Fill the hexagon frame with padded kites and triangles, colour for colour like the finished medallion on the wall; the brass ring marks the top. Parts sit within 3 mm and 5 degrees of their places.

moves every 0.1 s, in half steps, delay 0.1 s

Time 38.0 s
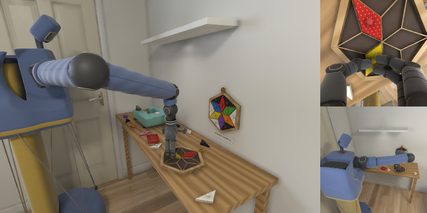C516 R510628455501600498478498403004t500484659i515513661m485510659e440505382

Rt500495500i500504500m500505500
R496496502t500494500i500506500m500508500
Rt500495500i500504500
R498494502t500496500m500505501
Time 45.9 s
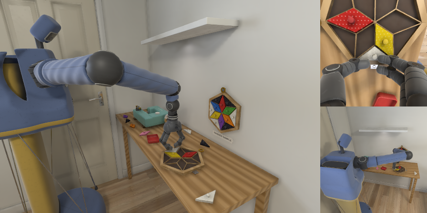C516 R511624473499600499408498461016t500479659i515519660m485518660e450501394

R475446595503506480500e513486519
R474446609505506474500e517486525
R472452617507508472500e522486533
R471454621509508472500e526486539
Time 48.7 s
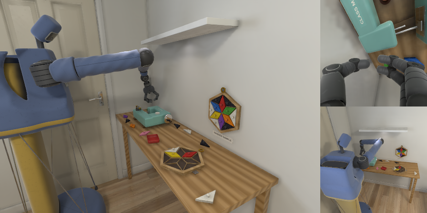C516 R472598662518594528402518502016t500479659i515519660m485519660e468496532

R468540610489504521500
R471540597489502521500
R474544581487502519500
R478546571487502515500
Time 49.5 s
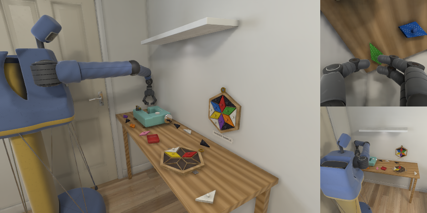C516 R461618694494599513400493505015t500481659i515519660m485519660e437513580

R502524508t500499500
R504508502
R504500498500498502500t500498500
hold
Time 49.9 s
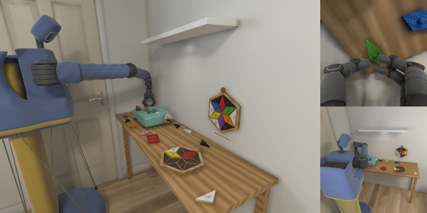C516 R461623696496599514400495506015t500481658i515519660m485519660e435516581

hold
R498514498496494504500t500497500
R494528498496492506500
R494532496
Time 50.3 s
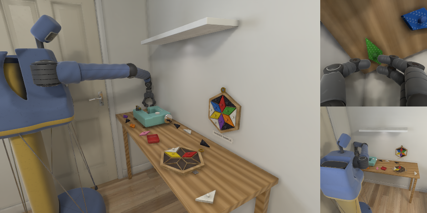C516 R460625697495599513400494505016t500480658i515519660m485519660e434517583

R498526494
R500516494
R502510494
R502504494t500499501
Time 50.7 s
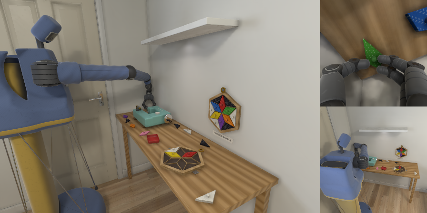C516 R460629696494599512400493504017t500479658i515519660m485519660e432520584

hold
hold
hold
Rt500505500i500495500m500495500
hold
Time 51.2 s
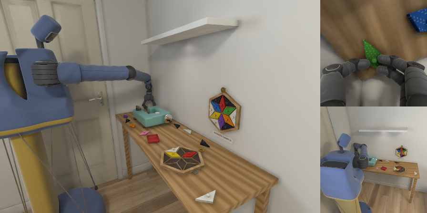C516 R460630696494599512400494504015t500480659i515518660m485518660e432520584

Rt500505500i500495500m500495500
Rt500504500i500501500m500495500
Rt500503500m500495500
Rt500503500i500502500m500495500
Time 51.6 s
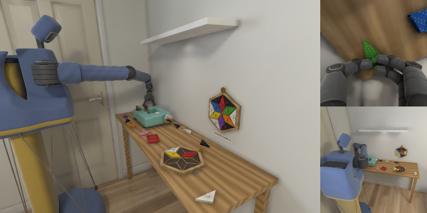C516 R460630696493599512400493503004t500486659i515516660m485511660e432520584

Rt500499500i500499500m500500499
Rt500500499i500498500m500500499
Rt500501498i500497499m500500499
Ri500497499m500498499
R496494498
R498488496t500501500i500498500m500499500
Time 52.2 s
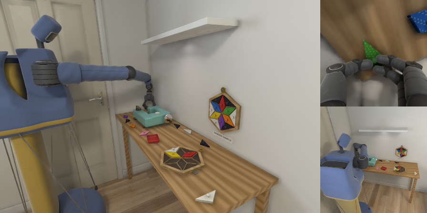C516 R460630696493599512400493503003t500486658i515515660m485509659e432520584

R498472492
R501452486e515470491
R506430470500498500500e534452470
R513414451500496498500
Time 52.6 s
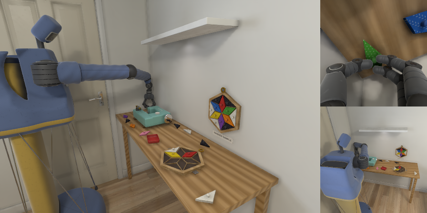C516 R461623694493599512400493503002t500486658i515515660m485509659e438513579

R516412435504496496500
R516424429508496492500
R516438425511498489500t500502499i500498499
R516444419511496487500i500497499
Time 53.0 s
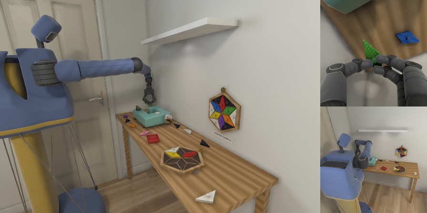C516 R464607682498599516400498500002t500486658i515515660m485509659e455502558

R517450409513496483500m500499500e569456374
R522454397513496481500t500503499e561448369
R522460385513496479500
R523466379511494479500t500502499
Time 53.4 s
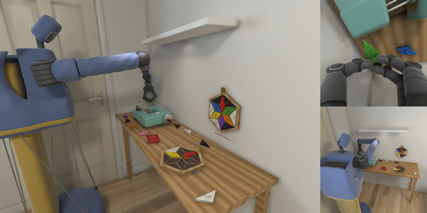C516 R469597662512596526401512498002t500487658i515515660m485508659e469492529

R525474375507494478500
R527478373503496480500t500502499i500496498e529478375
R525484373499496482500m500499500e520476383
R525484373497494486500t500503499e516484383
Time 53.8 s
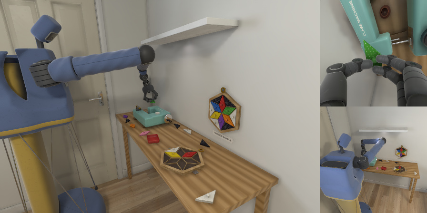C516 R475591635525591532404528496001t500487659i515515660m485508659e475487502

R525492371495494490500e510488386
R529492369492496492500
R529496369490496493500
R529498371488496493500
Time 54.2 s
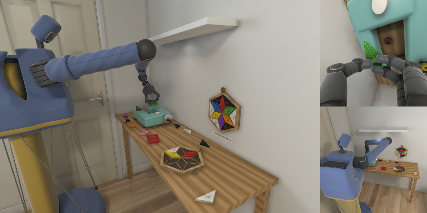C516 R482590608532590530407536491001t500487659i515515661m485507659e477484477

R529502371488496493500e494500394
R529504371488496495500e488498393
R529506371488496495500e484502391
R529508371488496495500i500495498e480510391
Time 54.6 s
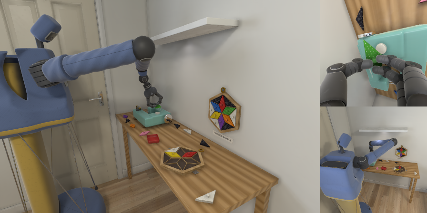C516 R488591580535590525409539485001t500487659i515515661m485507659e474484454

R529508371486496493500e478512395
R531512373486496495500t500502499i500496498e474516396
R531512373486496495500m500501500e468516392
R533512374488496495500e462522390
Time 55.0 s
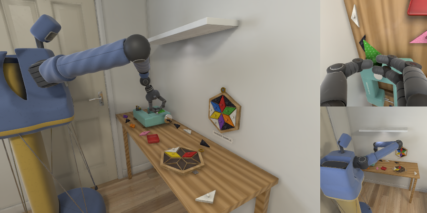C516 R495594553537591518411541479001t500487659i515515661m485507659e468486431

R531514373488496495500e459524398
R533516374486496499500e457526402
R535518376486496503500e455528405
R537518376488496507500e453526411
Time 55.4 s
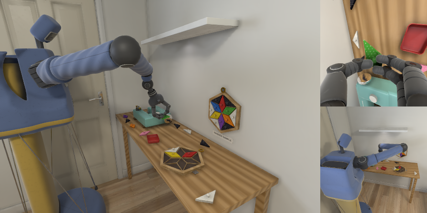C516 R503597526538592512413540472001t500487659i515515661m485508659e459491410

R539518378489496511500m500499500e452522419
R541520378491496516500i500495498e454524427
R541522380491496518500e459524440
R543522380493496522500t500503499e465520450
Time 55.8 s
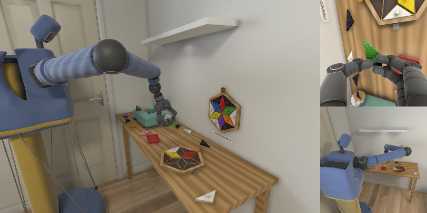C516 R511602500529595506410529467001t500487659i515515661m485507659e449495394

R544522382495494524500t500503498i500495497e474522465
R544524384497494526500e483516477
R544528386498494528500e494512492
R546530388500496528500e506508506
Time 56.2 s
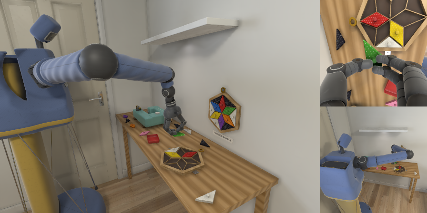C516 R521608475511599505408512462001t500487659i515514661m485507659e445499388

R548534390503496526500e513508515
R548536396503494522500
R541540406503496516500
R532540426501496510500
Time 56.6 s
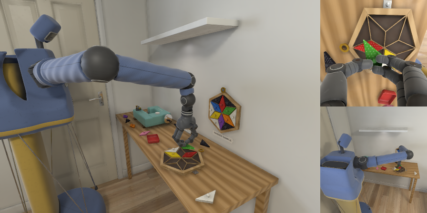C516 R530617452491599508409495459001t500487659i515514661m485507659e448501392

R521534449
R509522474
R501510490t500502499
Ri500496498m500501500
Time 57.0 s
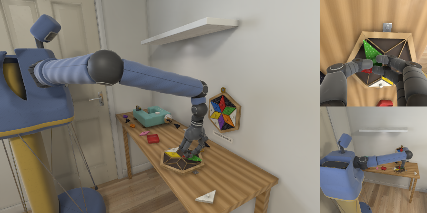C516 R535624442488599508410492457001t500487659i515514661m485507659e449503393

hold
hold
R490498499500498496500
R482502499500496496500
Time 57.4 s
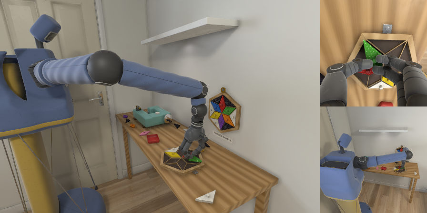C516 R534624442489599508410493457001t500487659i515514661m485508659e449503392

R482502499500496496500
R492502504
R496504506
R496508506
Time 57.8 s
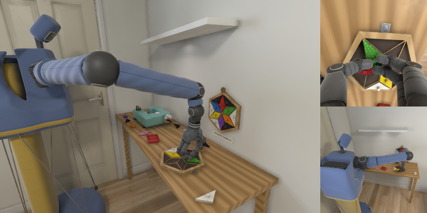C516 R532625443491599508411495455001t500487659i515514661m485508659e447504390

R496508502
R496506500
R496504500
hold
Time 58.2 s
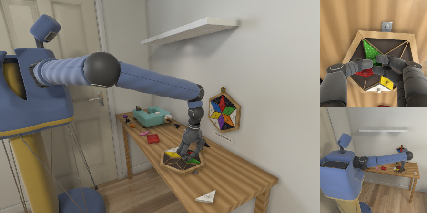C516 R532627443490599508411495455001t500487659i515514661m485508659e447504391

hold
Rt500501499i500497498
R498496500t500501500i500499500
Rt500499500i500501500m500501500
Rt500498500i500502500m500503500
Rt500496500i500504500m500504500
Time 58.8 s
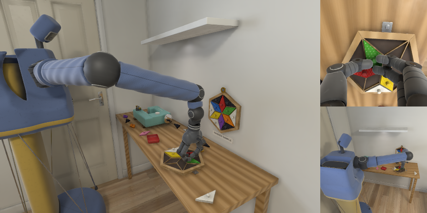C516 R532627443490599508411495455003t500486659i515515661m485509659e447504391

Rt500495500i500505500m500505500
Rt500495500i500505500m500508501
R496494502
R496490504
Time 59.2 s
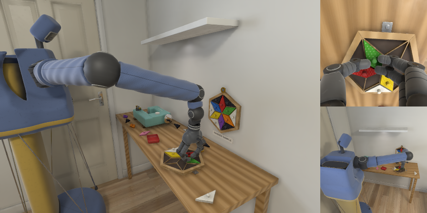C516 R532627443490599508411495455016t500480659i515521660m485517660e447504391

R494480506500502500500i500499499m500502500
R489464511498504500500i500498500e504488506
R481450523498508498500i500498500m500501500
R465444546495514486500
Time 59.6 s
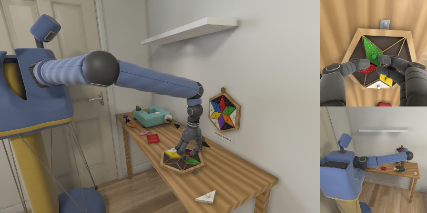C516 R531621445491599507409495458016t500480659i515519660m485518660e446502389

R449452561491520474500
R440460575492522464500
R436472581494524462500
R433482589498528462500
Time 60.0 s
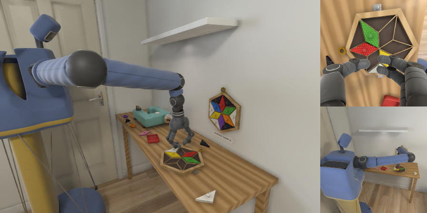C516 R520613459516599501405515472016t500480659i515519660m485519660e437503379

R429488594504530464500e490502491
R425492598510530470500e508494508
R420492604513530479500
R420494606519530487500
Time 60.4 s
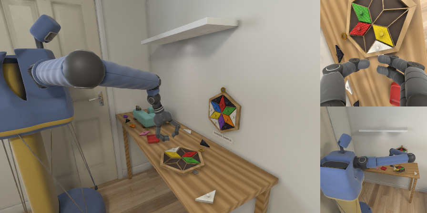C516 R505611480538593500407538495016t500480659i515519660m485519660e439502382

R420496608520530495500
R420498606522530501500e549484559
R422498608524530505500
R420500606524530507500
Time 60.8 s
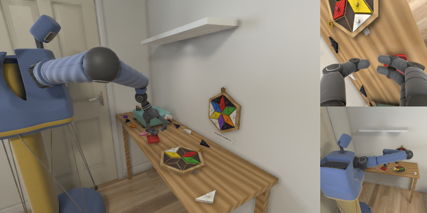C516 R489611502540591506410538521016t500480659i515519660m485519660e450499395

R420502606522530507500e556490581
R420502608522530507500e555490587
R422502608524530509500e551494591
R420504606523530511500e547498595
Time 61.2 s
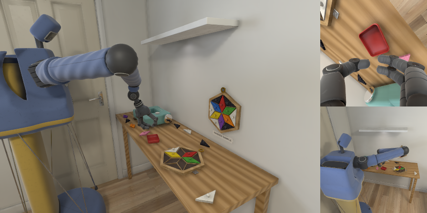C516 R473613525538592512416529545016t500480659i515519660m485519660e463497416

R422502606521528511500e545496601
R422504606519528515500e542500610
R424506606515530521500e538502612
R426508604509530526500e534500618
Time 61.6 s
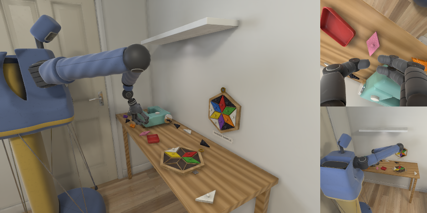C516 R457614547531593517425513565016t500480659i515519660m485519660e473495442

R428510602502530532500e526502620
R431512598494528534500e522504619
R437514593488528533500e516510621
R446516581482524531500e510512617
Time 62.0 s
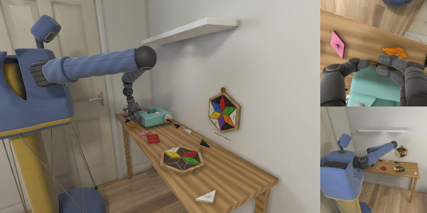C516 R443617568512599510440500580016t500480659i515519660m485519660e478495470

R454524568483520525500e505520602
R467524546487514515500
R480522529494508506500
R489514511498504502500
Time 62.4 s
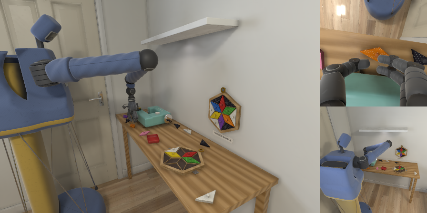C516 R435623578500600499449501586016t500480659i515519660m485519660e478498488

hold
hold
R494510502502500500500
R494522504504500500500
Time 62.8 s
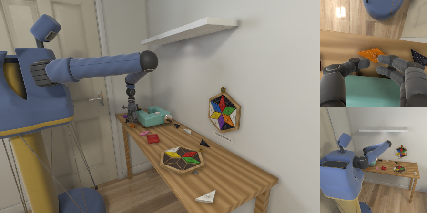C516 R434625579499600500450500587016t500480659i515519660m485519660e478500489

R494526502
R498520500
R498516502
R498510502
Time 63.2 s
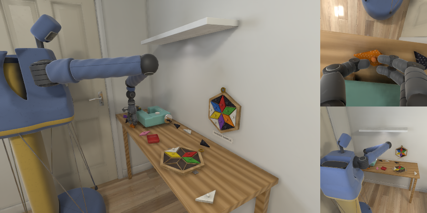C516 R434630579499600501450499586016t500480659i515519660m485519660e479504489

hold
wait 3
Rt500500499
Rt500505500i500495500m500495500
Rt500505500
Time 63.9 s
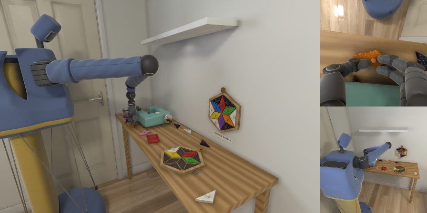C516 R434630579500600501450499586014t500481658i515518660m485518660e479504489

Ri500495500m500495500
Rt500504500i500495500m500495500
Ri500495500m500495500
Rt500499500i500500499m500495500
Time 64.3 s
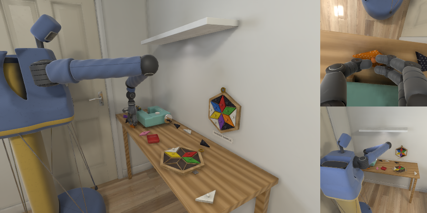C516 R434630579500600501450499586004t500485659i515513661m485511660e479504489

Rt500500499i500498499m500500499
Rt500502498i500497498m500500499
Rt500503498m500500499
hold
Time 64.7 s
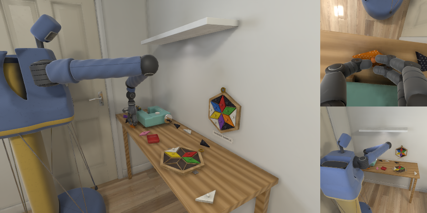C516 R434630579500600501450499586003t500485658i515513660m485510659e479504489

R498494500i500496499
R498488500m500499500
R500474496t500503499
R503454488500502498500
R510440468502504496500e499458450
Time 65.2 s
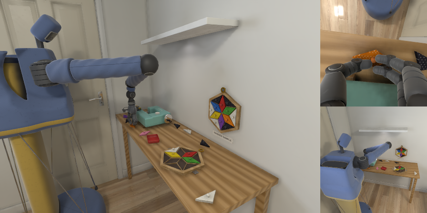C516 R435627578500600501450499587003t500485659i515513661m485509659e479501486

R521436443509506490500e497458410
R532446420515508483500e493470373
R539460404519510477500e486486353
R544474396519512475500e478500343
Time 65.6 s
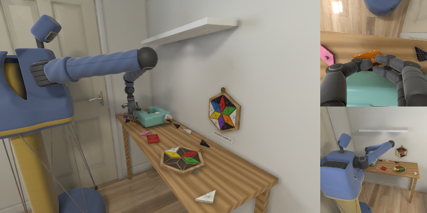C516 R441615565509599509454496589003t500485659i515513661m485509659e477494463

R550480393515512475500e470508342
R554486391509514478500e464514352
R556490389503514482500e456516353
R560490389499514486500e449514361
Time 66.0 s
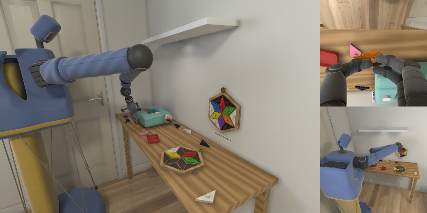C516 R453611543526595517462494592003t500485659i515513661m485509659e470496431

R560492387497514490500e441516365
R564490389496514492500e435516370
R564494389497514490500e429524372
R566494389495512490500e424524380
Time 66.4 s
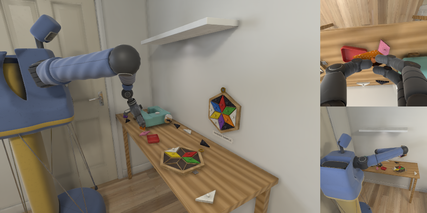C516 R468610516535593512472498596003t500485659i515513661m485509659e457499404

R566494389494512492500e422522390
R568494391494514494500e425524404
R568496393494514496500e425524412
R572498392494514498500e428524422
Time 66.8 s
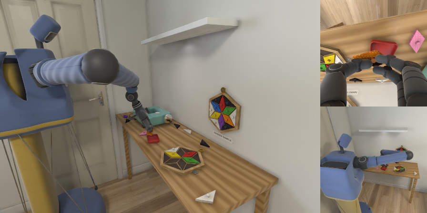C516 R481610495539592507479502598003t500485659i515513661m485509659e441503383

R572498392494512500500e434524432
R572500394496512506500e441520445
R574502396497512512500i500495498
R574504398497512520500
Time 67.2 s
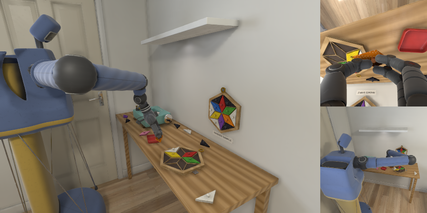C516 R497610472536593501488504599003t500485659i515513661m485509659e429507372

R574508400499510526500
R571512406500510530500
R569520408502510532500
R563526417504508530500e532490530
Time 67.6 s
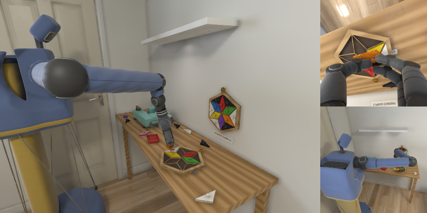C516 R512613451517599499494502600003t500485659i515513661m485509659e429508372

R554536427503506526500e542490538
R541538444501506516500e536494534
R524538465500504506500
R509526482
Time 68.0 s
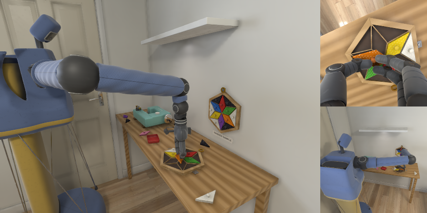C516 R523623436499600502499498600003t500485659i515513661m485509659e435506377

hold
hold
R498496502
hold
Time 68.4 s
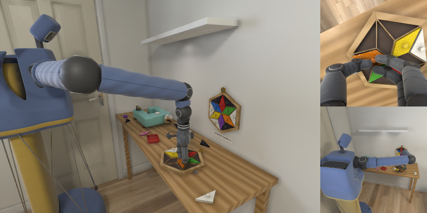C516 R523624435500600501499499600003t500485659i515513661m485509659e435507378

R496498500500502500500
R492496500498506498500
R492496500498508496500
R496498500
